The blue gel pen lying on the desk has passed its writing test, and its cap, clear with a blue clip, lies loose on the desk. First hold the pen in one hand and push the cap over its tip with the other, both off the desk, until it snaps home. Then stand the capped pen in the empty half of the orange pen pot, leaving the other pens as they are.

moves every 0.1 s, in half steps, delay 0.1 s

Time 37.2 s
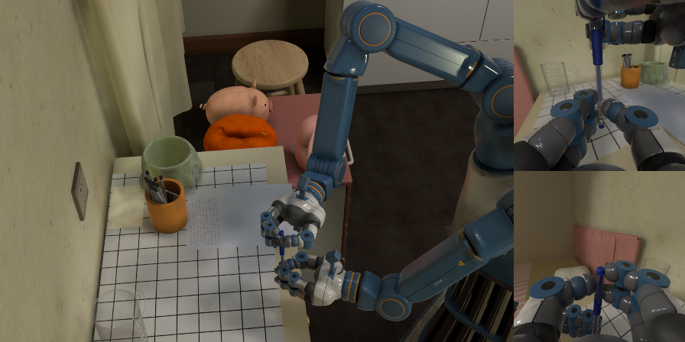C545 R502758462455498411411499545006t500486607i517514609m486514609e547693545 L505783461405501530530500595001t500514616i514490620m484490620e611727449

hold
R503512503
hold
R503510503
R503504503
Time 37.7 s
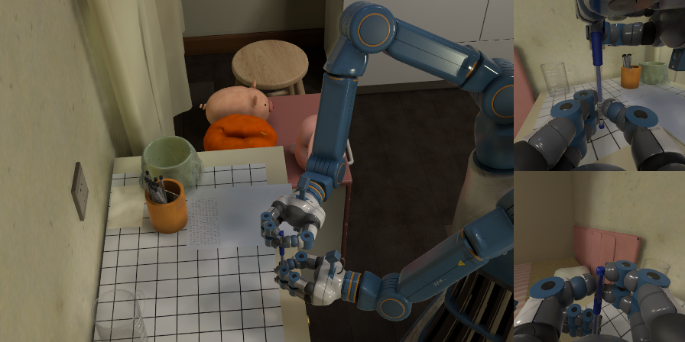C545 R502758462455498411411499545006t500486607i517514609m486514609e548693545 L505782461405500530530500595001t500514616i514490620m483490620e611727449

R503500503
R503498503 Lm502520487
R502496501
R501494502
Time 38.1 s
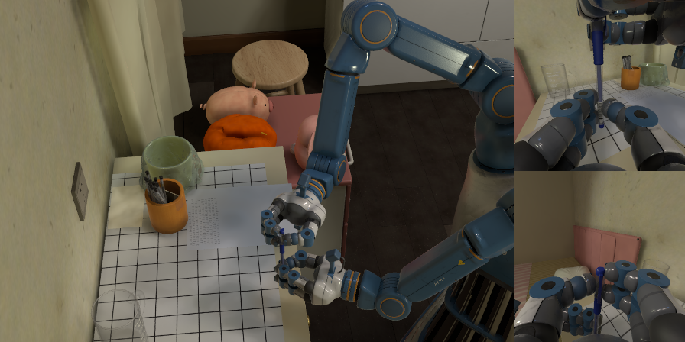C545 R502756462455499411411500545005t500486607i516514609m486514609e549691546 L505781461405500530530500595001t500514616i515490620m484490620e611727449

R501494502
hold
hold
R500496500
R500494500
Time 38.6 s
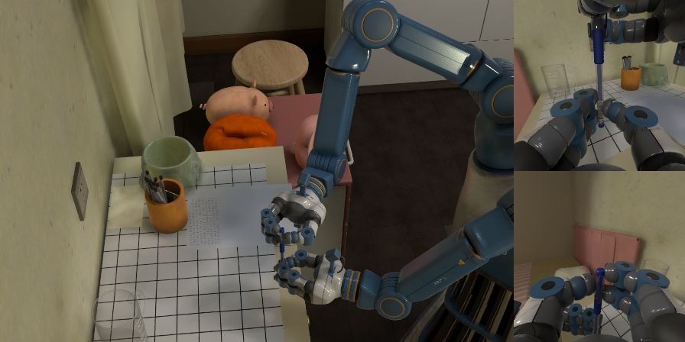C545 R502756462455499411411500545005t500486607i516514609m485514609e549690546 L505781461405500530530500595001t500514616i516490620m485490620e611727449

hold
Rt500510493i498490493m500489492
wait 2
R502498501 Lt500493496i500511494m500511494
R502500501 Lt500501500i500501500m500501500
Li500498498m500499498
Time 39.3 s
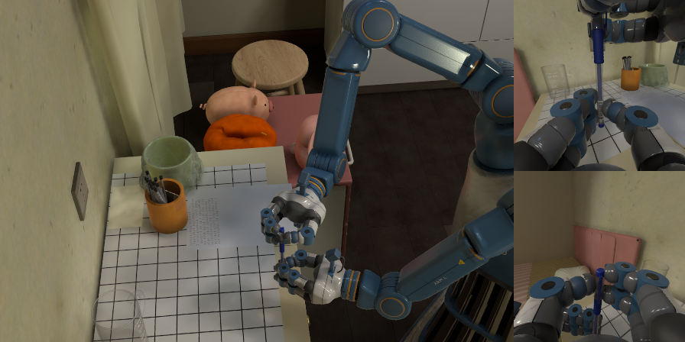C545 R502755462455499411411500545005t500486607i515513609m484514609e549690546 L505781461405499530530500595002t500514616i516490620m485489621e611726449

Lt500502500i500500496m500500496
Lt500502500i500496498m500496498
L504502499t500502500i500495498m499495498
L521500494t500508499i499488500m499488500e503486495
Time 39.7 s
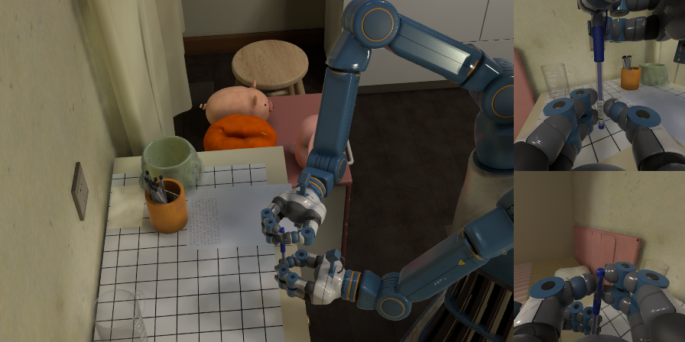C545 R502755462455499411411500545005t500486607i515514609m484513609e549690546 L505781461405500530530500595006t500517617i516489618m486488619e611727449

L544496486t500510499i499487499m499487499e510468485
L566488475t500508499i499490499m500490499
R499498502 L581480464i500494500
R488498518500506500500m501492495 L587470461i500497500
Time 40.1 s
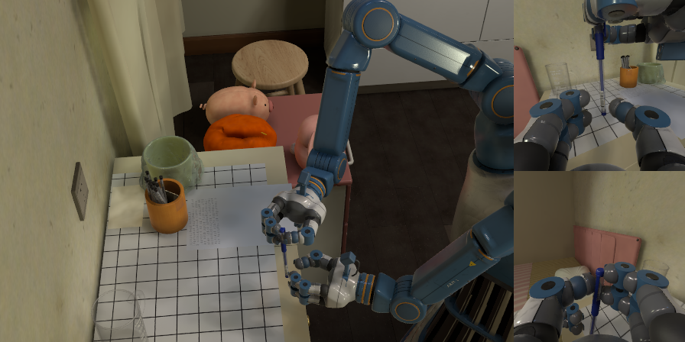C545 R502755463455499411411500545004t500485608i515513608m484511607e549690546 L516780456405500530530500595025t500525616i515477617m485477617e616717442

R475494538500514500500 L584462460m500499500
R461490559500522500500t500512491i499492494m501493495 L575462462e539444470
R448488575498526501500 L565466465
R444488580498528501500 L551472473
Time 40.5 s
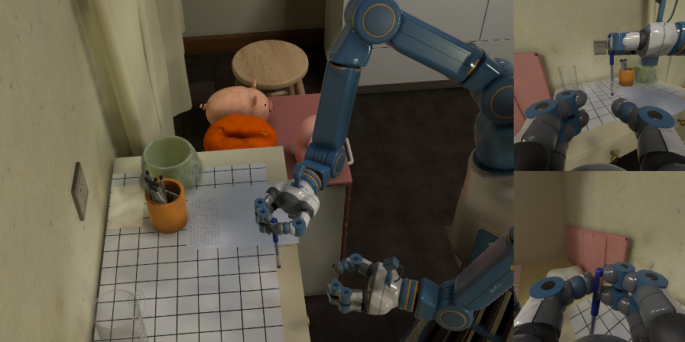C545 R495754472444499417417500556004t500485608i515512608m485511607e551688550 L534772448405500530530500595028t500526615i515476617m485475617e625704435

R444486580500530500500 L536482481
R444484580501530502500 L520490490
R444488582498530501500
R442488581498530501500
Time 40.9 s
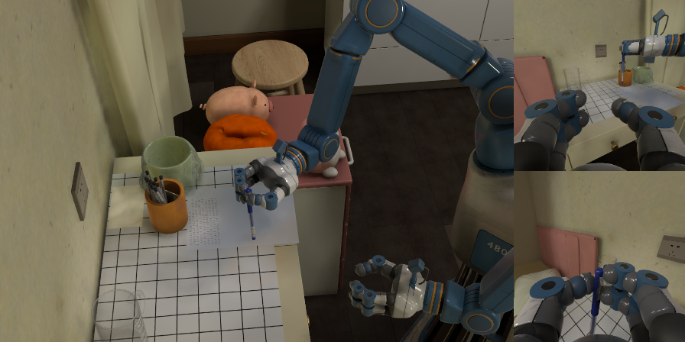C545 R483751490427498432432500573004t500485608i515512608m485511607e553686555 L541769444405500530530500595028t500526615i515475617m485475617e629701433

R442486581500530500500
R446486580500530500500
R444486582498530501500
R442486581498530501500
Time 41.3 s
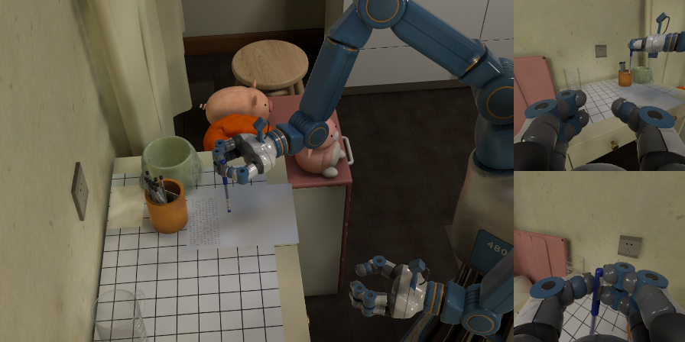C545 R471748506415498448448500585004t500485608i515512608m485511607e554685557 L541769444405500530530500595028t500526615i515475617m485475617e629701433

R441488579500530500500
R438488574500530500500t500512490i500492495m500494496
R433490565500528500500
R431498536500522500500
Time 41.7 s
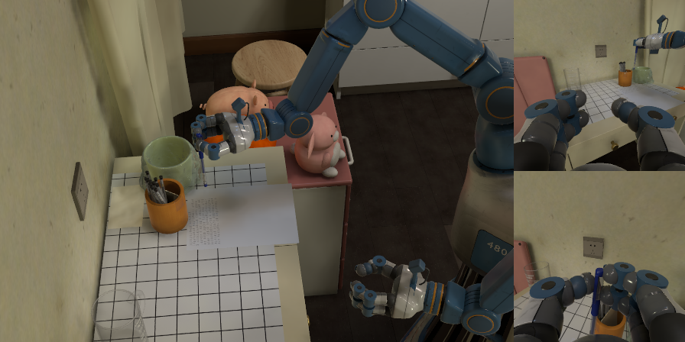C545 R456745525404497471471501596004t500485608i515512608m485512607e553687558 L541769444405500530530500595028t500526615i515475617m485475617e628701433

R431502507500514500500
R444504487500506500500
R463506479
R484504486
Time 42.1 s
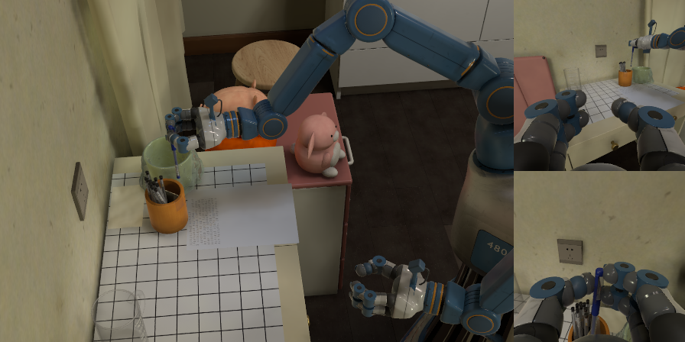C545 R443746527402497479479501598004t500485608i515512608m485512608e549693555 L540769444405500530530500595028t500526615i515475617m485475617e629701433

R496500495
R501498498
hold
Rt500512489i499493495m501494496
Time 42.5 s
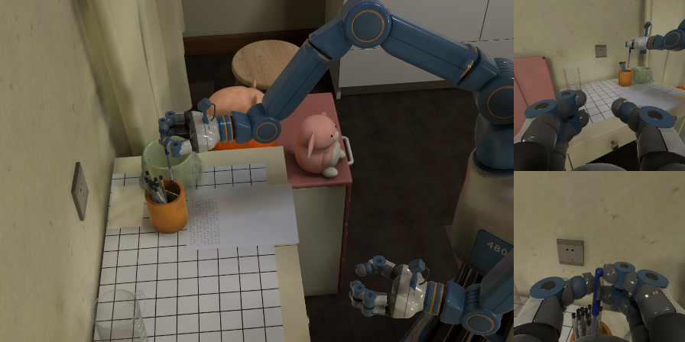C545 R441746525402497479479501598004t500485608i515512608m485512608e548695554 L541769444405500530530500595028t500526615i515475617m485475617e629701433

hold
R501506502501502502500
R500518506503504503500
R500534506503506503500
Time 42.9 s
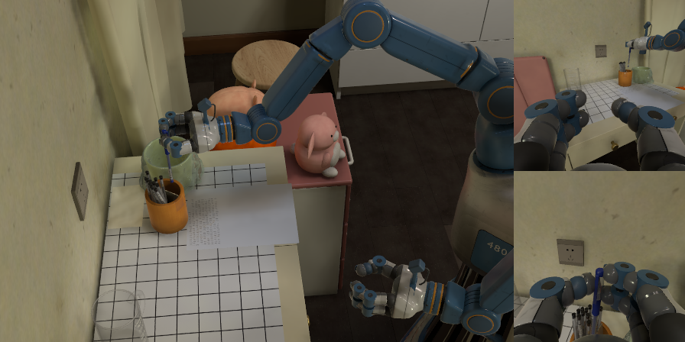C545 R441747525402496480480501598004t500485608i515513608m485512608e547696554 L541769444405500530530500595028t500526615i515475617m485475617e628701433

R502548506501504504500
R505558503499502504500
R507560502
R507558502499500502500
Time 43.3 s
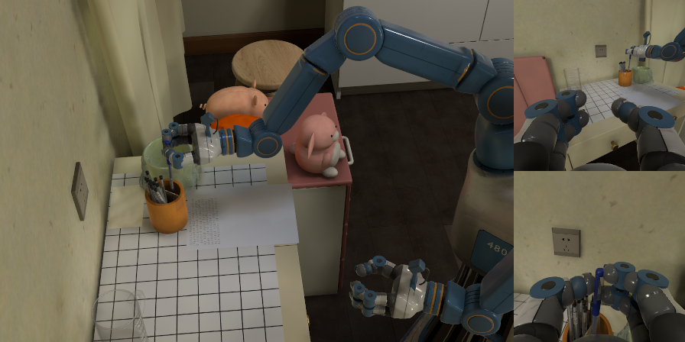C545 R441759526402494483483499598004t500485607i515513608m485512608e543706553 L540769444405500530530500595028t500526615i515475617m485475617e628701433

R507552502499500502500
R505546503
R505540503501500502500
R504534501
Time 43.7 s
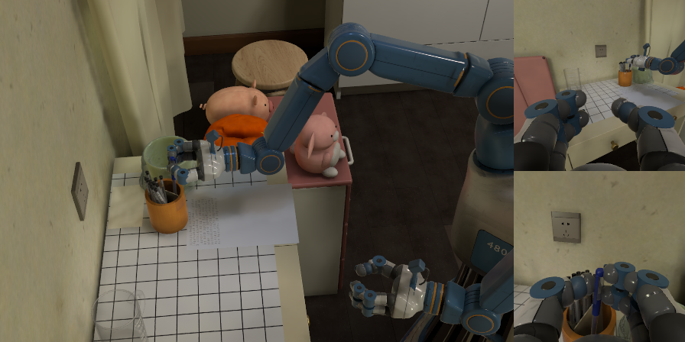C545 R442769527402492483483499598004t500485607i515513608m485512608e541712553 L540769444405500530530500595028t500526615i515475617m485475617e629701433

R502526501499500502500
R502520501
R502516499
R502508499
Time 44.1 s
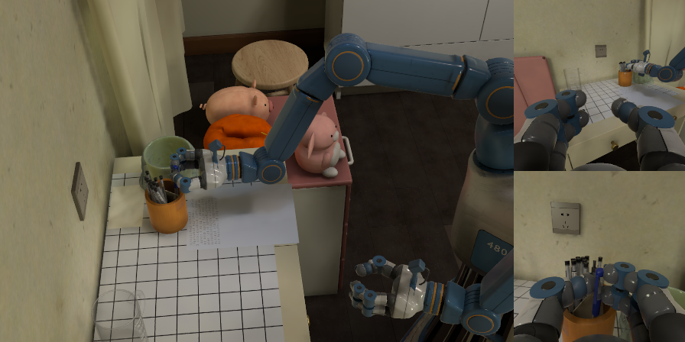C545 R443776527402491483483500598004t500486607i515513608m485512608e539719553 L540769444405500530530500595028t500526615i515475617m485475617e629701433

hold
hold
hold
Rt500507495i500496498m500496498
Rt500499500i500499500m500499500
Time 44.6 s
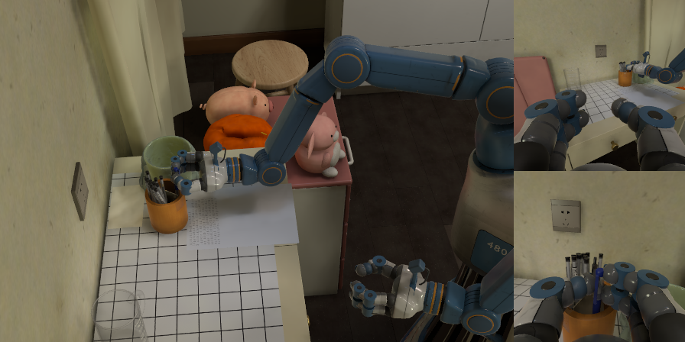C545 R443776527402491483483500598005t500485607i515513608m485512608e539719553 L540769444405500530530500595028t500526615i515475617m485475617e628701433

Ri500501500m500501500
Rt500499500i500502500m500502500
R500500500t500499499i500503500m500502500
Rt500498499i500503500m500503500
Rt500491499i500510500m500510500
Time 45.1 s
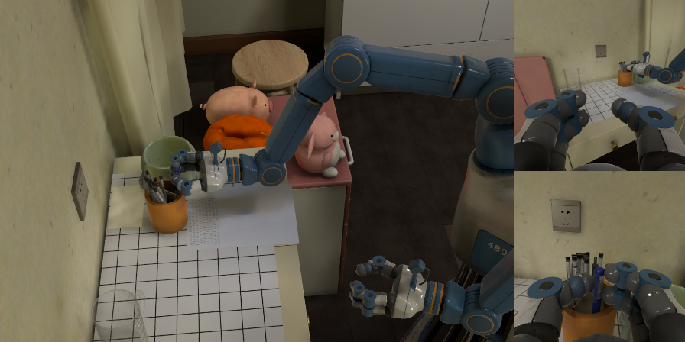C545 R443777527402491483483500598010t500482608i516515608m485515608e539719553 L540769444405500530530500595028t500526615i515475617m485475617e628701433

Rt500489500i500510501m500512501
Rt500492500m500509501
hold
hold
